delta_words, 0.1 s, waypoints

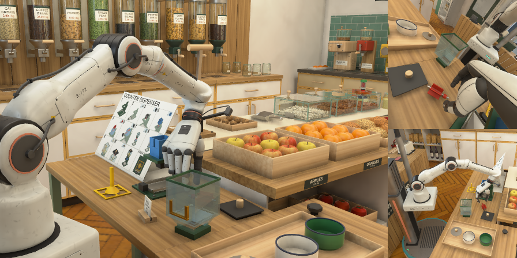R -1 450 1204, 8 100 -2, -40 1 -91, 29, tips 21 31 177, 22 102 178, 9 62 105, -14 58 94, -30 55 84. Base. Camera 515, 0 23 97, 100 -1 0

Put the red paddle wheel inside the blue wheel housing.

R down 10 tipaway 0 close 6t500502500i500494499m500500500r500500500l500500500 B500500500
